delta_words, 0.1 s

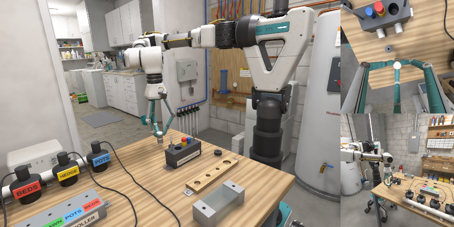R -64 305 706, 0 100 0, -100 0 8, 20, tips 0 -16 199, 14 8 199, -14 8 199. Base. Camera 365, -2 30 95, 100 7 0

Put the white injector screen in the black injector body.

R right 18 up 44 near 33 ccw 2 close 15t500506498i491495497m508495497 B500500500
